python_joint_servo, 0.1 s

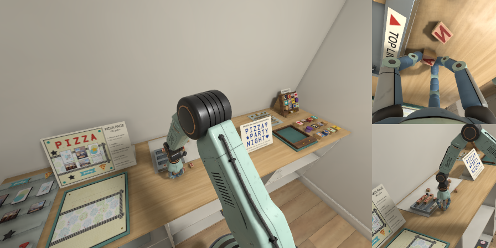R joints -10 37 111 -1 26 -167, 448 83 26, 0 0 -100, -100 3 0, 20, tips 0 -34 146, 8 5 146, -7 6 147. Torso joints 311. Base. Camera 49 177 736, 73 -30 -62, -38 -93 0
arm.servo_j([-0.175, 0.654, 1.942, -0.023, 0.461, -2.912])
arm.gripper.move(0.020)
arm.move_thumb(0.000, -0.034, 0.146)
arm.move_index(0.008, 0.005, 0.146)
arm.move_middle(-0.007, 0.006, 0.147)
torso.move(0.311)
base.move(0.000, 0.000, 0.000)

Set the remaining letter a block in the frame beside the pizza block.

arm.gripper.move(0.005)
arm.move_thumb(0.000, -0.027, 0.144)
arm.move_index(0.007, 0.001, 0.145)
arm.move_middle(-0.004, -0.002, 0.143)
